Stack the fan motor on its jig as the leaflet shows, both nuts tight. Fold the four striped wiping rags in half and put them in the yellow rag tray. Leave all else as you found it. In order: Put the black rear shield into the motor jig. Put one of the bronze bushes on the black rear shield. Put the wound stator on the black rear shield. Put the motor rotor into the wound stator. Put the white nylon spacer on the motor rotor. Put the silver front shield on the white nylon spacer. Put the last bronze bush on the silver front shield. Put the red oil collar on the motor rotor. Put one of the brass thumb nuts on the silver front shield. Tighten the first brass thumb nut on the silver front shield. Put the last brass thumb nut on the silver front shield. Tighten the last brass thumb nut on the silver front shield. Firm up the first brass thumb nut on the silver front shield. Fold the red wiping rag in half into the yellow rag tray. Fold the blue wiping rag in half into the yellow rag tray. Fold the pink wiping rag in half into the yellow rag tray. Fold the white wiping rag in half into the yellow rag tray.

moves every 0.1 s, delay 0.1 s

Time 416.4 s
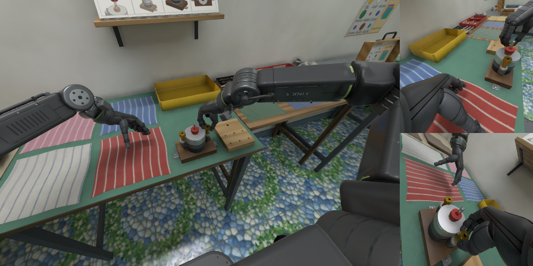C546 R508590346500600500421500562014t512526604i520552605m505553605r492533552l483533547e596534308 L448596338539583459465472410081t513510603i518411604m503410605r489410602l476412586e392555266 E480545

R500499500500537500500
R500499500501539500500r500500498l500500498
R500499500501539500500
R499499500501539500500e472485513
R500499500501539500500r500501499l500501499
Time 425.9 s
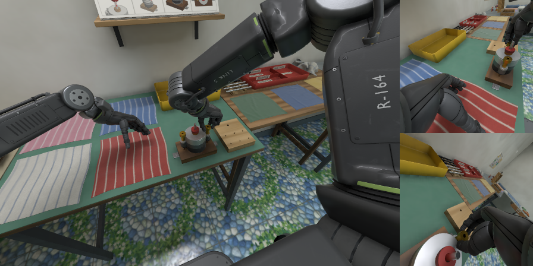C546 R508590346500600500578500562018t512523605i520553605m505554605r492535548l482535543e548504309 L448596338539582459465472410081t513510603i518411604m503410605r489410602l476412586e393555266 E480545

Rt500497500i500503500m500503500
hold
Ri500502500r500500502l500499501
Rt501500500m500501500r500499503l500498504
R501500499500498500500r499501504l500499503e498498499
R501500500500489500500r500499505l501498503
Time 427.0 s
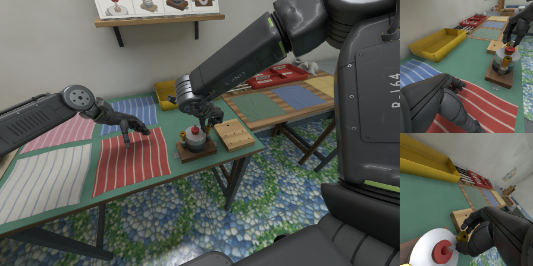C546 R508591347500600499556500583024t513520605i521557605m505557605r492534554l482533549e554503308 L448597338539582459465472410081t513510603i518411604m503410605r489410602l476412586e393555266 E480545

R500500498500443501500r500500501e577548511
R500499498501442501500e580560508
R501499499501442501500e574567503
R502499500501442501500e564562496
R503499500501443501500
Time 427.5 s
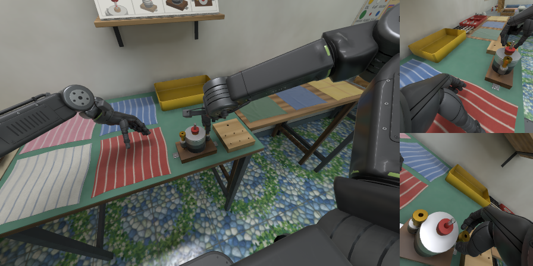C546 R507591346501600498483502599024t513521605i521557605m505557605r492534555l482533550e581519311 L448597338539583459465472410081t513510603i518411604m503410605r489410602l476412586e392555266 E480545

R502499500501444501500
R501498499501449502500
R499498499501457502500i500499500
R498498498501471502500
hold
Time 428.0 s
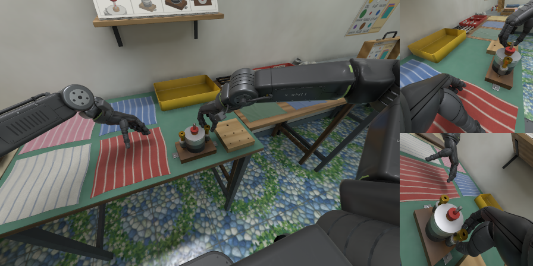C546 R508590346501600499423501563024t513521605i519557605m505557605r492534555l482533550e595533308 L448596338539583459465472410081t513510603i518411604m503410605r489410602l476412586e392555265 E480545

hold
R500500499
hold
hold
hold
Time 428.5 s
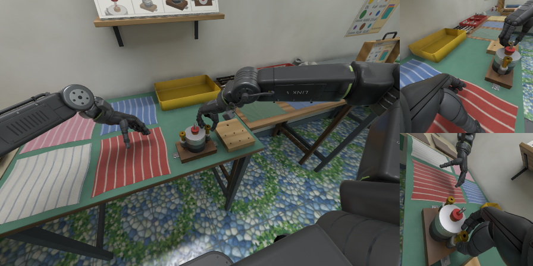C546 R507590346500600500415500552024t513521605i520557605m505557605r492534555l482533550e597534308 L448596338539582459465472410081t513510603i518411604m503410605r489410602l476412586e392555266 E480545

hold
hold
R500500498
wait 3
Rt500504500i500498500m500497500
Rt500506500i500496500m500495500
Rt500506500i500496500m500495500
Rt500502500i500496500m500495500
Rt500501499i500496500m500500499
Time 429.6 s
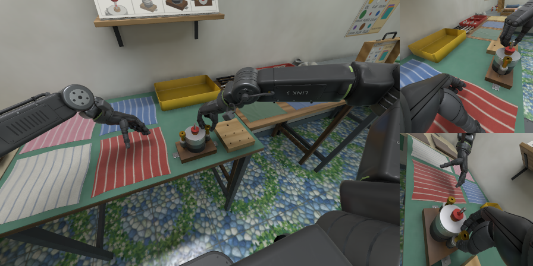C546 R507590346500600500415500552017t513524605i520554605m505554606r492534555l482533550e597534308 L448596338539583459465472410081t513510603i518411604m503410605r489410602l476412586e392555266 E480545

Ri500495500
Rt500508498i500499499m500496498
Rt501515496i499497498m500493498r500500498l500500499
R500499499500501500500t501517496i499496498m500492498l500500498
R499499499500507500500i499495499r500500497
R499499499500514500500i499494499l501500498
R499499499500524500500i499494498m500492497r500500498l501501498
R499499499500531500500t502517495i499494498r500500498e492498506
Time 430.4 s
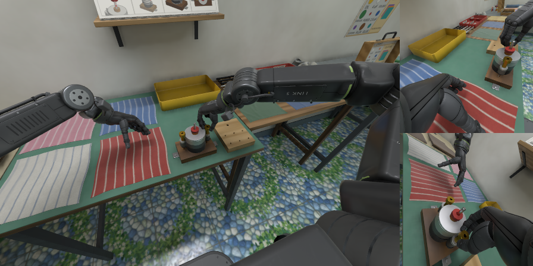C546 R507590346500600500417500555015t512525605i520552605m505553605r492534553l482533548e596534308 L448596338539583459465472410081t513510603i518411604m503410605r489410602l476412586e392555266 E480545

R499499499500536500500t503518494i499493497m500491496r500500498l500500498
R500499500500538500500t503520493m500490496r500500498l500500498
R500499500501539500500r500500498
R499499500501539500500i499492498r500500498l500500498e474487513
R499499499501539500500r499501498l500501499e468482513
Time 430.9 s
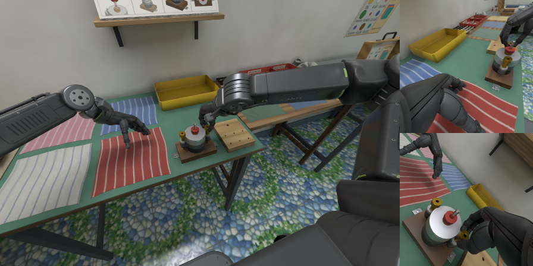C546 R508591346500600499451501587014t513526605i520552605m506553605r492534550l482534545e592532310 L448597338539583459465472410081t513510603i518411604m503410605r489410602l476412586e392555266 E480545

R500499499500539500500
R500499499500539499500e461474510
R500499499500539499500e457468507
R500499499500539499500m499489495r500501499l500501499e452463503
R500499499501539499500e449462500
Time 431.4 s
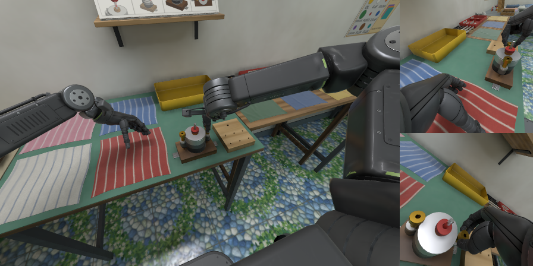C546 R507591346499600499500501600014t513526605i520552605m506553605r491535548l482534544e580524314 L448597338539582459465472410081t513510603i518411604m503410605r489410602l476412586e392555266 E480545

R500499500501540499500e448464497
R501499499500540499500e447466494
R501499499500540499500e447470491
R501499499500539499500t506519493r500501500e449474489
R501499499501535499500e454479489
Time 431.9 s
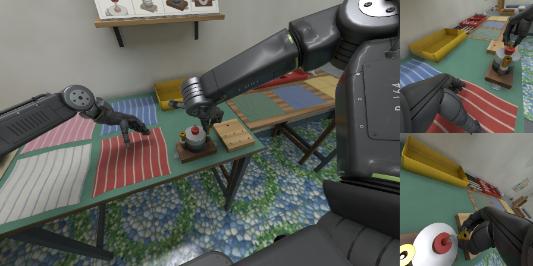C546 R508591346500600499550501587014t509526604i520552605m505553605r491535547l482535543e562511313 L448597338539582459465472410081t513510603i518411604m503410605r489410602l476412586e393555266 E480545

R501499499501529500500t510518494i498492497e461484490
R501499499501519500500
R501499500500511500500
Rt503516495m499492497
Rt502518494m500491496
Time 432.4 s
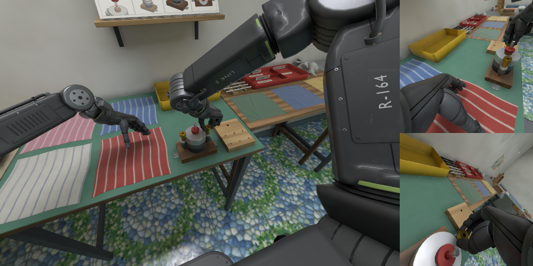C546 R508591346500600500577500563014t514526605i520553605m505552605r492536547l482535543e549504310 L448597338539582459465472410081t513510603i518411604m503410605r489410602l476412586e393555266 E480545

Rt502519493
hold
Rt502515495i499493498m499493497
Rt500505499i500498499m499498499
Rt500499500i500501500m500501500
Rt500499500i500502500
Rt500498500i500502500m500502500
Rt501498500i500503500m500502500
Rt501497500i500503500m500504500
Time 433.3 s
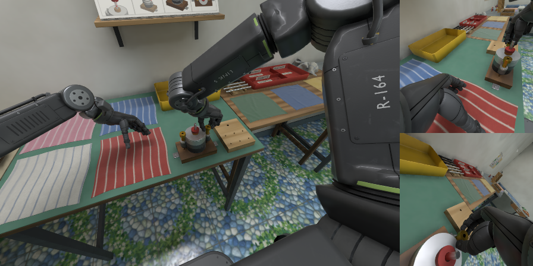C546 R508591346500600499578500562019t514523605i520555605m505554605r492536547l482535543e548504310 L448597338539582459465472410081t513510603i518411604m503410605r489410602l476412586e393555266 E480545

hold
Rt499498500r500498502l500498502
Rt499500500r500498503l500499502
R500500499500498500500r500498505l501498505
R500500499500489500500t499501499r500500504l500499503
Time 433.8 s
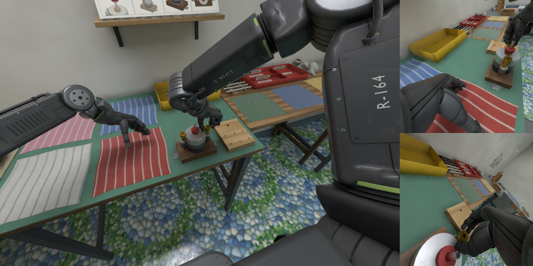C546 R508591346500600499578500562025t514520605i520557605m505557605r492534549l482534544e548504310 L448597338539582459465472410081t513510603i518411604m503410605r489410602l476412586e393555266 E480545

R500500499500478500500r500500503
R500499499500465500500l500500501
R501499499500454500500r500500502l500500501
R500499498500447501500e553512502
R500500498500444501500r500500502l500500501e568531508
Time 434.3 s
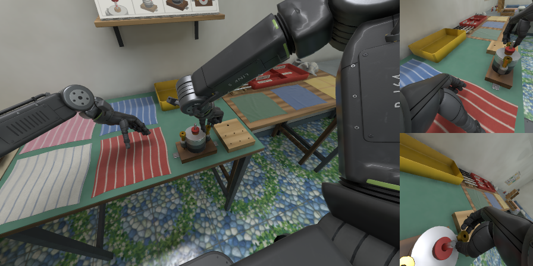C546 R508591347501600499550500587024t513521604i520557605m505557605r492534554l482533548e555504309 L448597338539582459465472410081t513510603i518411604m503410605r489410602l476412586e393555266 E480545

R500500498500443501500l501500501e578549511
R500500499501442501500l501500501e579562509
R501499499501442501500l501500501e574567503
R502499499501442501500l500500501e564562496
R503498499501443501500
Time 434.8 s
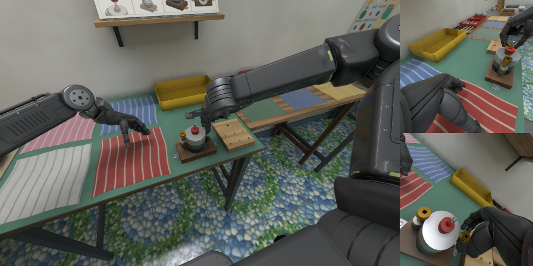C546 R507591346501600498483502599024t513521604i520557605m505557605r492534555l482533549e581520312 L448597338539583459465472410081t513510603i518411604m503410605r489410602l476412586e392555266 E480545

R502498500501444502500
R501498499501449502500
R499498498501457502500
R497498497501471502500i501498500
Ri501499500
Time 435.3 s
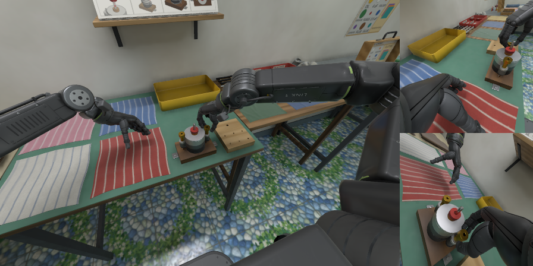C546 R507591346501600499420501560024t513521604i520558605m505557605r492534555l482533550e596533308 L447597338539583459465472410081t513510603i518411604m503410605r489410602l476412586e392555265 E480545

hold
hold
hold
Ri500501500
Rt500501500i500498500m500497500
Rt500504500i500495500m500495500
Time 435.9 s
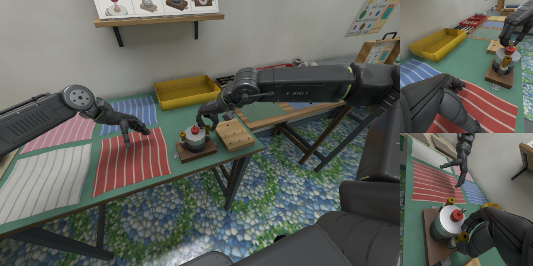C546 R507591346499600500415500552024t513521604i520557605m505557605r492534555l482533550e597535308 L448597338539582459465472410081t513510603i518411604m503410605r489410602l476412586e392555266 E480545

Rm500495500
Ri500495500m500495500
Rt500498500i500495500m500499500
Ri500495500
Rt500503500i500499500m500497499
Rt500511498i499496498m500494498r500500499l500500499
Rt501515497i499495498m500492497r500500497l501500498
